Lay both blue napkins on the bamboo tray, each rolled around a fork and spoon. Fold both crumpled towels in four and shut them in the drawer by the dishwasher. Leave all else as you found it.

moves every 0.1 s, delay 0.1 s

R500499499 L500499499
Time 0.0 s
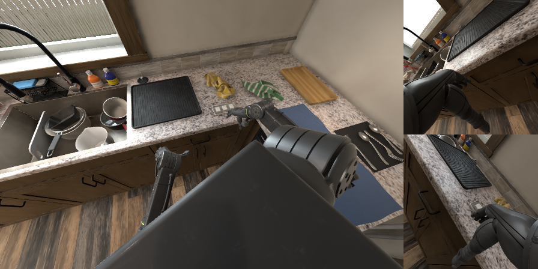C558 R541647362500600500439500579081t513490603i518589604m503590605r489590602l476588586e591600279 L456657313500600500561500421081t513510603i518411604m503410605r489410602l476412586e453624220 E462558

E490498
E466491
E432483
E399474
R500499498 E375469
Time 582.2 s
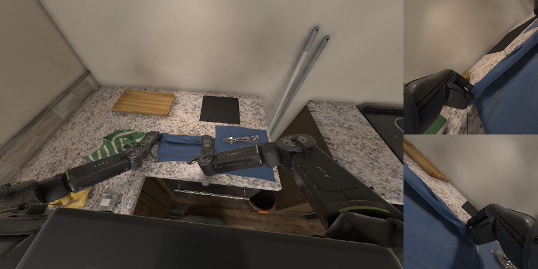C555 R501651344501588547502453588000t513541601i519549606m504548605r490541603l477544592e567588295 L441651350510588546480547414000t512456600i520452606m502454605r490460603l477459592e383591261 E506554

Rt500491503i498499499m499500500r500507500l500504500 Lt500512504i497500499m501498500r500490501l501494499
Rt500488504i498500500m500501500r500507500l500507500 Lt499515504i495498499m500497499r500491500l500492500
Rt500488503i498500499l500505500 Lt500517505r500495499l500495500
Rt500492502i499501500l500504500 Lr500499499l500496500
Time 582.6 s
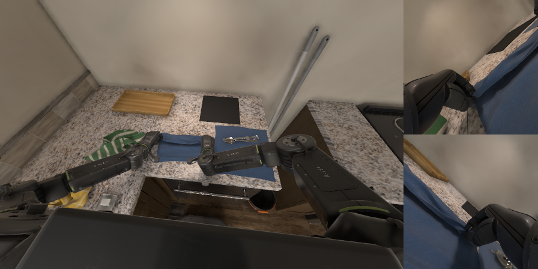C555 R501651345501588547502453588004t513532604i518549605m503548605r490548602l477549592e567588295 L441651350510588546480547414002t512466603i518452605m503452605r490451603l477452592e383591262 E506554

R501499498t500496500i499503500m500503500r500503500l500504500 Li500497500m500497500r500498500l500495500
Lt500501499l500496500
Ri500502500 Lt500500499
Rr500502500 Lr500498500l500499500
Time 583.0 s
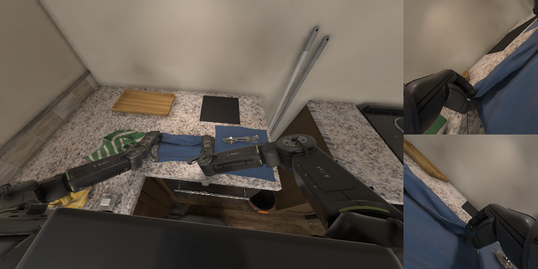C555 R501651344501588547502453588012t512527605i517551605m504551605r490551602l477553592e567588295 L441651350510588546480547414012t512473605i517449605m503449605r490449602l477447592e383591261 E506554

R501498499t500498500i501502500m500503500r500503500l500502500 L500498498t500502500i500498500m500498500r500497500l500497500
R501498498t500499500m500502500r500502500
R501496497t500496500i500504500m500504500r500504500l500504500 L500496497499500500500t500504500i500496500m500496500r500496500l500496500
R501494495498499500500t500499500i500501500m500501500r500501500l500501500 L500494496498500500500t500502500i500498500m500498500r500498500l500498500
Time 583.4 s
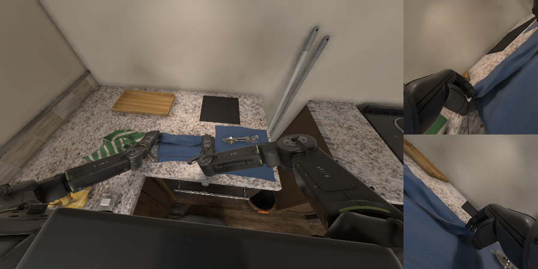C555 R501651344501588547502453588015t512526605i518553605m504554605r490554602l477555592e567588295 L440651349510588546480547414015t512475604i518447605m503447605r490446602l477444592e383591261 E506554

R501487491493498500500t500495500i500505500m500505500r500505500l500505500 L499487492493501501500t500505500i500495500m500495500r500495500l500496500
R501481486487497499500t500499500i500501500m500501500r500501500l500501500 L498481486488503503500t500502500i500498500m500498500r500498500l500498500
R502480482484495499500t500494500i500505500m500505500r500505500l500505500e515478507 L498480480484504504500t500505500i500495500m500495500r500495500l500495500
R502485480483494499500t500499500i500501500m500501500r500501500l500501500 L499485476483504504500t500502500i500498500m500498500r500499500l500498500
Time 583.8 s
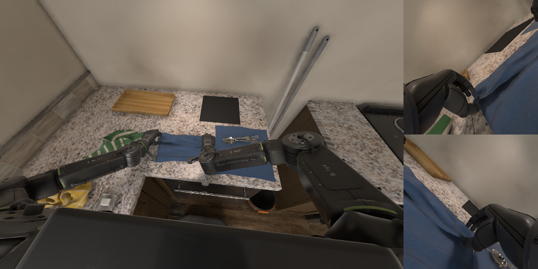C555 R501647341500592539500461592022t512522605i518557605m504557605r490557602l477559592e570586296 L440647347509592539478540411023t512478604i518443605m503443605r490442602l477441592e381586262 E506554

R503490480484494499500t500495500i500505500m500505500r500505500l500505500 L501490473483503504500t500505500i500496500m500496500r500496500l500496500
R503493480484494499500t500499500i500501500m500501500r500501500l500501500 L504493471484503504500t500502500i500498500m500499500r500498500l500499500
R504495482485493499500t500496500i500504500m500504500r500504500l500504500 L506495470485503504500t501504500i500497500m500497500r500497500l500497500
R505497483486493499500t500499500i500501500m500501500r500501500l500501500 L507497470487503504500t501502500
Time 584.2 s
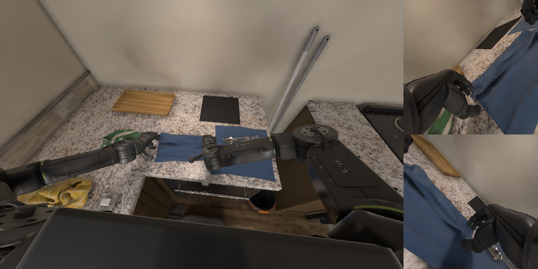C555 R501644334499598522493478597029t512519605i518560605m504561605r490561603l477562592e574580297 L440644337506598521473521406031t512482604i518439605m503439605r490438602l477437592e377576264 E506554

R505498486489494500500t500497500i500503500m500503500r500503500l500503500 L507498474490502503500r500498500l500498500
R504498489492496500500m500501500 L506498479492501502500t500501500m500499500
R502499492495497500500 L504499487495501501500
hold
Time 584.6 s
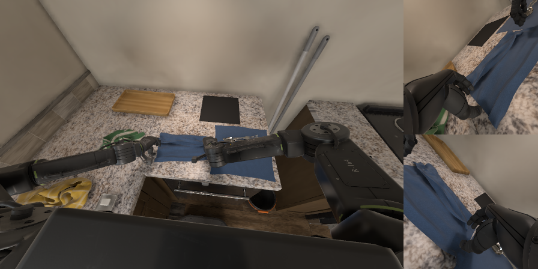C555 R502643329499600510486490599034t512516605i518563605m504563606r490564603l477565592e578577297 L442643329503600509471510405034t513484604i518437605m503437605r490436602l477435592e375573264 E506554

hold
R501499499
hold
L501499498
R501501498t501502500i500499500m500499500r500497500l500497500 L502500497500499501500t500499500r500502500l500502500
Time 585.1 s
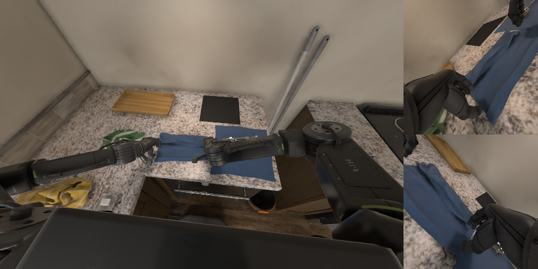C555 R503643329499600508485492599035t512516605i518563605m504563606r490564603l477565592e579576297 L442643328503600508470508405035t513484604i518437605m503437605r490436602l477435592e375573264 E506554

R501505496498500500500t501509498i500495499m500497499e498499501 L503504493498498501500t500490499i500504500m500502500
R501509493497500499500t500504500i500496500m500496500r500496500 L504508490497497502500t500496500i500503500m500504500r500504500l500504500
R501511492496500499500t500504500m500498500r500496500l500497500 L505511488496496502500t500493499i500503500m500502500
R502511492496500499500t501514497i500493499m500496499 L505510488496496502500t500502500i500500501l500501500
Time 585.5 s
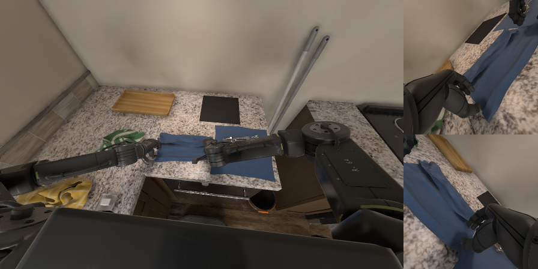C555 R503645328499600506485494599026t513521604i518560605m504560605r490561603l476563592e578576297 L443645326501600505472506404026t513479604i518440605m503439605r490439602l476438592e376574264 E506554

Rt500499500i500499500m500499500 L504507492t500496500i500502500m500501500
Rt500497501m500499500 Lt501486496i500508498m500505499
Ri500502501 Lt500502501i500501500m500502500l501500500
hold
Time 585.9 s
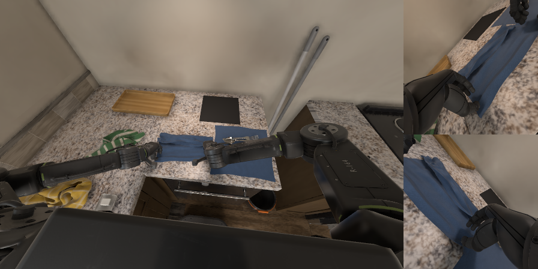C555 R503648326500600503485497599023t513522604i518558605m504558605r490558603l476560592e578577297 L443648324500600502475502403015t513471602i518445604m503442605r490440602l476439592e377577264 E506554

Rt500499500
hold
hold
R500502499r500501500 L501501499i500499500m500499500
R500504499t500499500i500501500 L501503499t500501500
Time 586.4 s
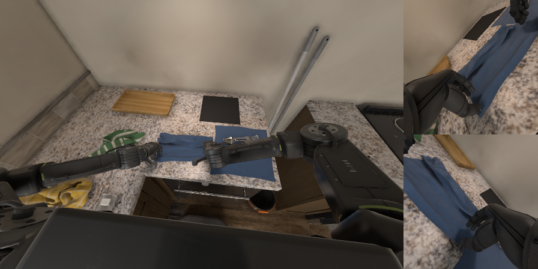C555 R503648326500600503485497599025t513521605i518558606m504558605r490558603l476560592e578577297 L443648324500600502475502403026t513480605i518442606m503442605r490440602l477439592e377577264 E506554

R499507499 L501507499
R499509499m500501500l500501500 L500509499t500501500i500499500m500499500r500499500l500499500
R499510499 L500510500
R499510499 L500509500
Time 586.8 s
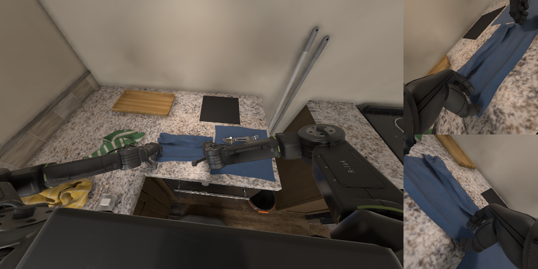C555 R502650326500600503485497599026t513520605i518559606m504558605r490559603l476560592e577579296 L443650324500600502475502403028t513481605i518441606m503441605r490440602l477439592e377578264 E506554

R499508499 L501508500
R500506499 L501506499
L501503499
hold
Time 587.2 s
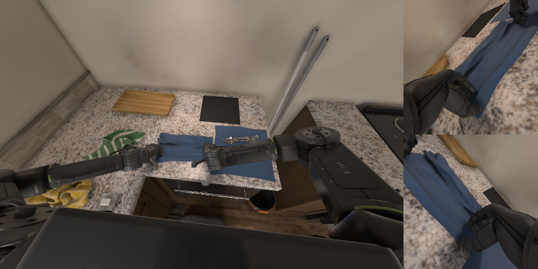C555 R502653326500600503485497599027t513520604i518559606m504559605r490559603l476561592e576581296 L443653324500600502475502403028t512481605i518440606m503440605r490440602l477438592e378579264 E506554

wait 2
R501501499 L501501499
R501502499 L501502499
R501503499 L501504499
R501503499 L501504499
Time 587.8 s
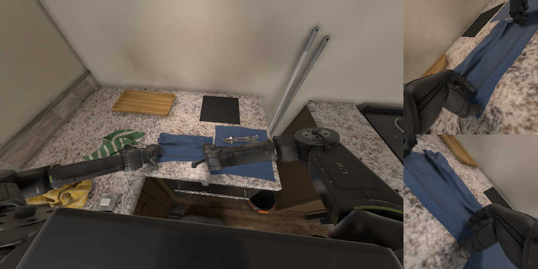C555 R502654326500600503485497599027t513520604i518559606m504559605r490559603l476561592e576581296 L443654324500600502475502403028t512481605i518440606m503440605r490440602l477438592e378580265 E506554

L501505499
Rt500499500 L500504499t501501500
L500503500
R500503500
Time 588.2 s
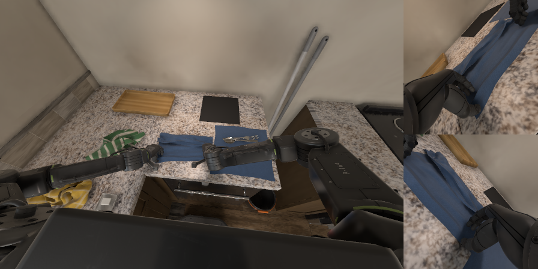C555 R502654327500600503485497599026t513521604i518559606m504559605r490559603l476561592e576581297 L443654325500600502475502403028t512480604i518440606m503440605r490440602l477438592e378580266 E506554

Rt500498501
Lt501502500
Rt501498501
Lt502501501
Lt502501501
hold
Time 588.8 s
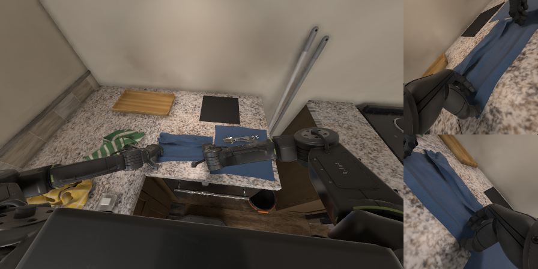C555 R502654327500600503485498599026t512520604i518559606m504559605r490559603l476561592e575581296 L443654325500600502475502403028t512481604i518440606m503440605r490440602l477438592e378580265 E506554

hold
Rt502497501
R501503499499501500500 L500503499500500500500
Rt501499500i500499500r500499500l501498500 Li500501500r500502500l500502500
R501502500m500499500l501499500 Lt501494499i500504499m500501500r500506500l500506500
Rt501501500i500498500m500497500r500498500l500498500 L501503500t501487497i500508498m500503499
R501503500t501508499i500495499m500498500r500495500l500495500 Lt502476492i500513496m500506498
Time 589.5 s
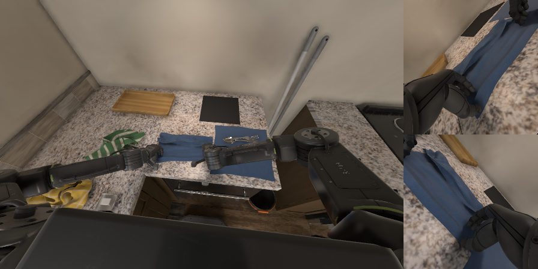C555 R502654327500600501486499599026t512520604i518558606m504559605r490558603l477560592e575581296 L443654325500600502475501403027t512481604i518441605m503440605r490442602l477440592e378580265 E506554

R501503500t502519495i499490497m500496499 L501502501t504470487i499516495m501509497r500503500l500502500
R501503500501500500500t504531488i499484495m500493498r500495500l500495500 L501501500501500500500t503477489i499513496m501508498r500503500l500503500
R501502500t504530486i499484494m500492497l500497500 L501501500t502486494m500506499r500504500l500504500
R501501500t502518491i500489496m500493498r500497500l500497500 L500502499501500500500t502489495r500504500l500504500
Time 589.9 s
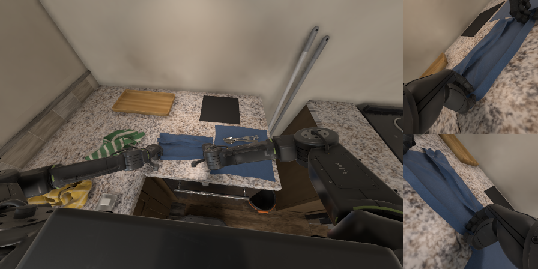C555 R502654327500600502486499599002t514537600i517549603m504554604r490554603l477555592e575581296 L443654325500600502475502403000t513460598i517451603m504449602r490447602l477445592e379580265 E506554

R501501500501500500500t502513494r500497500l500497500 L500502500t502491497i500510498m500502501r500504500l500504500
R501502500t502511495i500489496r500496500l500496500 L500503500501500500500t501495498i500508498r500503500l500504500
R500503500501500501500t502508496i499489497m500498500 L501503501501500500500t501495499r500503500
R500503500501500501500t502507497i499490497r500497500l500497500 L501503500501500500500t501496499i500507498r500503500l500503500
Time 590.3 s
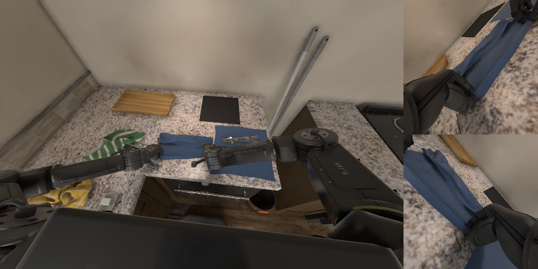C555 R502654327500600503486497599000t513541599i518550604m503549603r490550603l477551592e575582296 L443654326500600503475503403000t514461600i517451604m504451603r490451603l477450592e378581265 E506554

R500503501502500501500t502508497i499489497m500497500 L501503501501500500500t501495499m500501500
Rt502509496i499489496r500498500l500498500 L500503501501500500500t501493498i500508498m500502500
R501504501502500500500t502513494i499487495m500496499 L500503501502500499500t502489495i500510496m500503499
Rt503515493i499486495r500498500l500498500 Lt502483491i499514495m500505498r500501500l500501500
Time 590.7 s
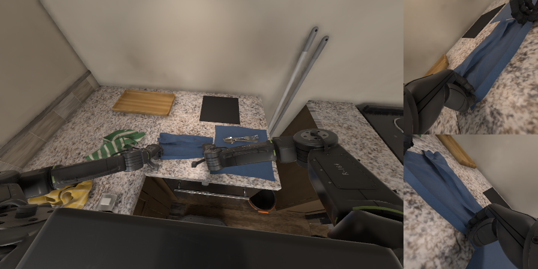C555 R501654328499600505486495599000t513540600i517549604m503548603r490547603l477548592e575582296 L444654326501600505475505403000t513461601i518452604m504452604r490454603l477453592e378581265 E506554

R501503500t504518490i500484493m501495498 L501503501t503480489i499516494m500506498
R501503501501500500500t504520488i500482493m501494498 L501503501501500500500t503478488i499517493m500506498
Rt504521487i499482492m501493497r500499499 Lt503477487i499518492m500506498r500501500l500501500
Rt504521487m500493497l500499500 Lt503477486i498519491m500507497r500502500l500502500
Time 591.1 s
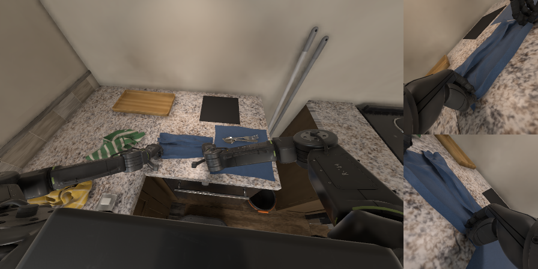C555 R501654328499600507486493599000t513541600i520547605m504548604r490545603l476547592e575583296 L444654327502600507475507403000t514460601i518452605m504454603r490455603l477453592e378581265 E506554

Rt505522487i501482492r500499500 L499503500t505477485i501521491
Lr500502500l500502500
R502503500r500499500 Lm501507497
Ri501481491m501492496l501499500 Lt503477485
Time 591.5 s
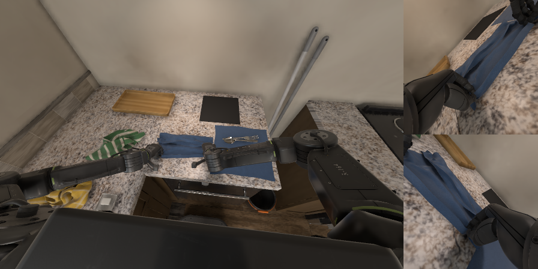C555 R501654329499600507485493599000t511542600i516548605m503548604r490544602l476546592e576583296 L444654327502600508475508404000t514460601i518452605m503455604r490457603l476455592e378581265 E506554

Rr500499500 Lr500501500
Lt504476485l500501500
hold
Li498521491
hold
Lm501507497
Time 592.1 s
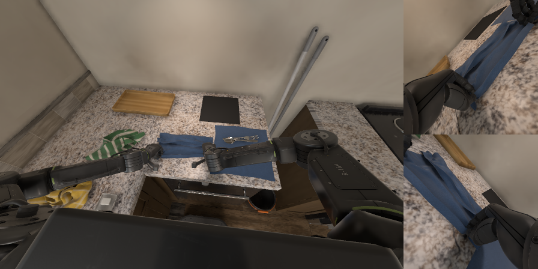C555 R501654329499600507485493599000t511542600i516548605m503548604r490543602l477545592e576583296 L444654327502600508475508404000t514460601i518452606m503455604r490458603l476457592e378581265 E506554

Lt504475485i498522490r500501500
Lm500508496l501501500
Lt504475484m500508496
Lt504474484i498523489r500501500
Ll500501500
hold
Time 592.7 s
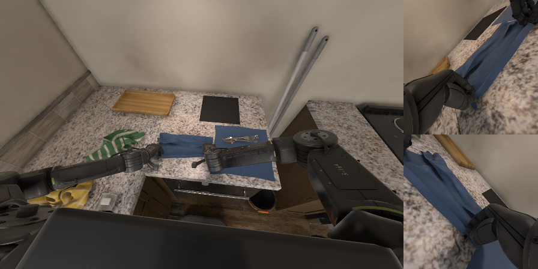C555 R501654329499600507485493599000t511542600i516548605m503548604r490543602l477545592e576583296 L444654327502600508475508404000t514459602i518451606m504456604r490460603l477458592e378581265 E506554

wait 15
Lm500509496
hold
Lr500501500
Li498524489l500501500
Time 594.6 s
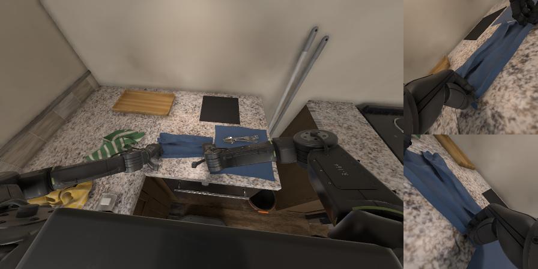C555 R501654329499600507485493599000t511542600i516548605m503548604r490543602l477545592e576583296 L444654327502600508475508404000t513459602i518451606m502456604r490460603l477459592e378581265 E506554

Lt504474483
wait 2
R501499500501501500500 L501500499500500501500
R501495500502503500500 L500495500501499500500
R500489501503504500500 L500488502503499500500
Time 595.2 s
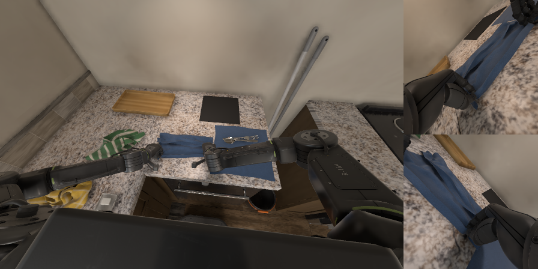C555 R502654329499600507486492599000t511542600i516548605m503548604r490543602l477545592e576583296 L444654327502600508475508404000t514459602i519451607m502457604r490461603l477460592e378581265 E506554

R500483502504504500500t506522486 L500481504504500499500i497524488
R500481503505503500500 L501477506505500499500
R501483505506502500500 L501476509505500499500
R501486508506501500500 L500478512506500499500i497524489
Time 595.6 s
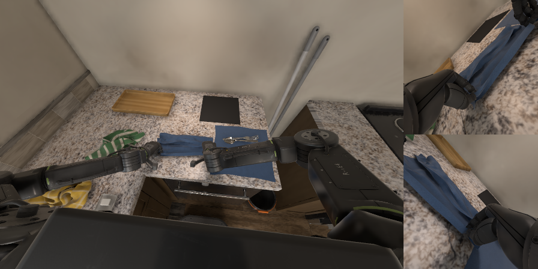C555 R501650329499599511490489599000t511542600i516548605m503548604r490543602l477545592e576582295 L444649328503599511475512404000t513459601i519452606m502457604r490461603l477460592e377579263 E506554

R502488511506500500500 L501480515506500499500
R501489513505500501500e500492504 L501482517505500499500
R502490513 L501484518m502508496r500501500
R502491513502500501500 L501485519t504473483l500501500
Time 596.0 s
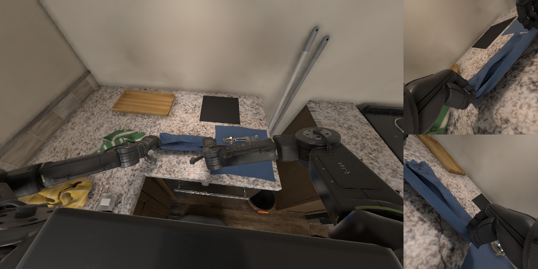C555 R502645333499598518490482598000t511542600i516548605m503548604r490543602l477545592e576580296 L444642333504598518476518405000t513459602i519452607m502457604r490461603l477460592e377577264 E506554

R502492514 L501487520501500500500
R502492516 L501488521
R502493517 L501489523i497525488
R502494517 L501491523
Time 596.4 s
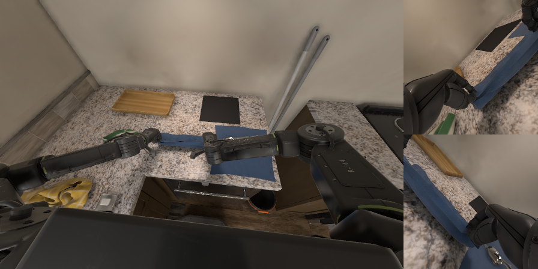C555 R502642338498598519491481598000t511542600i516548605m503548604r490543602l477545592e576578297 L444638340504598519476519405000t513458602i519452607m501458605r490462603l477460592e378577267 E506554

R502496517 L501493524
R502498517500500500500 L502496524500500500500m503509495
R502500517499500500500 L502499524499500500500
R502502517497500499500e493494505 L502503524497500501500
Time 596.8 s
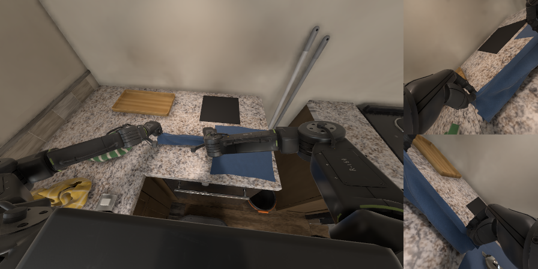C555 R502641344498598519490481598000t511542600i516548605m503548604r490543602l477545592e576576298 L444635348504598519476519405000t513459602i519452607m502457605r490462603l477461592e380578271 E506554

R502504517496500499500 L501505524496500501500t504473482
R502505517495500499500 L502507523495500502500e514504521
R502507516494500500500 L502509522494500502500
R501508515493500500500i500480491 L502511521494500502500
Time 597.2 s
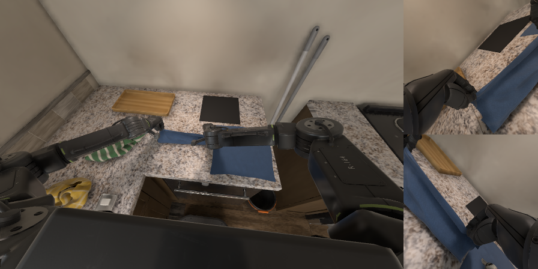C555 R502642350500599515490485598000t511542600i516548605m503548604r490543602l477545592e573575299 L444637356504599514475515404000t514459602i519452607m504457605r490462603l477461592e384580276 E506554

R502509515493500500500 L502514519494500502500
R501510513494500500500m501491496 L502516517495500502500
R502510512496500500500r500499500l500499500 L501518514495500502500
R502511510497500500500 L501519510
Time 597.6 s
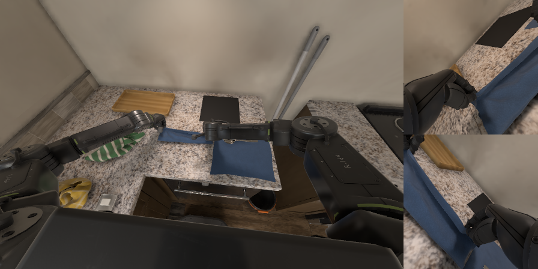C555 R502646355500600507490493599000t513542600i520547605m503548604r490543602l477545592e570575300 L445642363502600507475507403000t514459602i519452607m504457605r490462603l477461592e389582282 E506554

R502510507498500500500t504522486 L501518506497499501500
R501509505498500499500 L502514503
R501506503 L501511501
R501503501 L501506500
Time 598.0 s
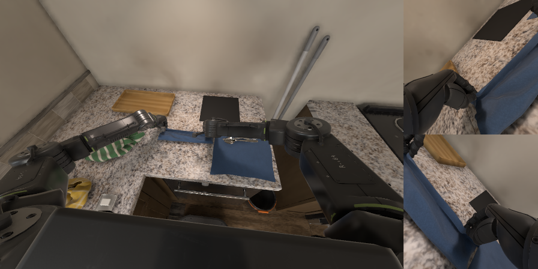C555 R503649358500600503490497599000t513542600i520547605m504548604r490542602l477544592e567576300 L445648366500600503475503403000t514458602i519452607m504457605r490462603l477461592e393584285 E506554

hold
hold
hold
hold
hold
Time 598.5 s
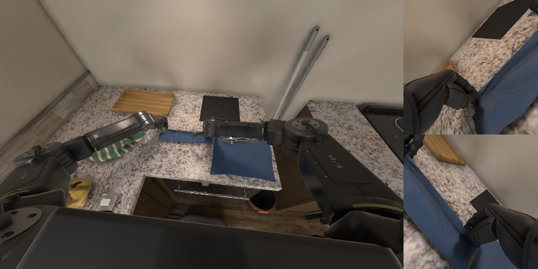C555 R503650359501600503490497599000t513542600i520547605m504548604r490542602l477544592e567576300 L445650366500600503476503403000t514458602i519452607m504457605r490462603l477461592e394585286 E506554

R501500499
hold
hold
hold
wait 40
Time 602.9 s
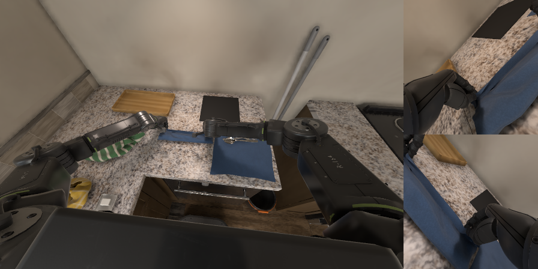C555 R503650359501600503490497599000t513542600i520547605m504548604r490542602l477544592e566577300 L445650366500600503476503403000t514458602i519452607m504457605r490462603l477461592e394585286 E506554

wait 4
Rt504520488i497482491m500492496 Lt503476485i496524489m500509495r500499500l500499500
Rt502509496i497489495m500495498r500502500l500502500 Lt501488494i497515494m500504497r500496500l499496500
Rt500495503i498496499m500498500r500505500l500504500 L501499499t499504501i498505498m500498500r500495499l500493500
Rt501490504i500499500m500499501r500505500l500504500 Lt499510502i498501498m500496500r500495499l500493500
Rt501488504l500504500 Lt499511503i499502498r500494500
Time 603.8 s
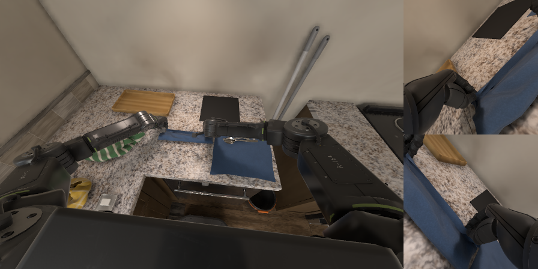C555 R503650359501600503490497599000t512542601i518548606m503548605r490544602l477545592e566577300 L445650366500600503476503403000t514459602i518451607m504456605r490459602l476457592e394585286 E506554

Rt501490503i500498499 Lt499509502i499502498l500496500
R501500499t500493501i500502500m500502500r500503500l500504500 Lt500507501i500498500m500497500r500494500l500495500
R501500500t500497500 L502498500t500503500r500496500
R501500501t500497499i500505500m500505500r500505500l500504500 L502498502t500503500i500495501m500496500r500495500l500495500
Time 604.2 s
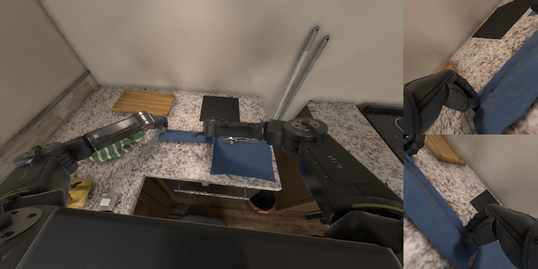C555 R503650359501600503490497599005t513529605i517547605m503547605r490548602l477550592e567577300 L445650366500600503476503403005t512471605i517453605m504452605r490453602l476451592e394585286 E506554

R502500503 L502498503
R502501505t500497500i500505500m500505500r500504500l500504500 L502499505t500504500i500495500m500495500r500495500l500495500
R502501509t500497500r500503500l500504500 L502499508
R502500513t500495500i500505500m500505500r500505500l500505500e491498503 L503499513t500503500i500496500m500496500r500496500l500497500
